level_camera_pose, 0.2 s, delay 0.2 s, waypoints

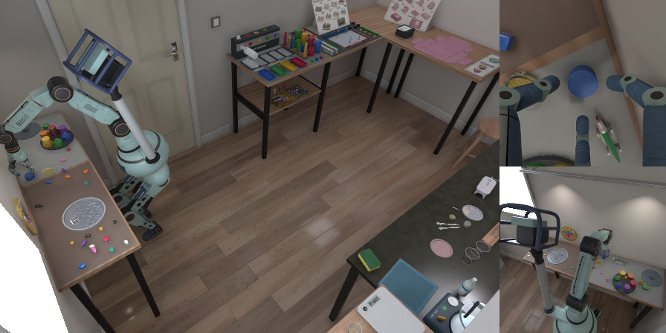R -1196 1354 1281, -3 100 -2, -95 -2 30, 63, tips 0 -39 147, 34 20 147, -35 20 147. Base. Camera 1411, 1 71 70, 100 -1 0
R201838570497600498405498530063t500500500i500500500m500500500 B500500500

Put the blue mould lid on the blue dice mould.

R201840570497600498405498530064 B501500500
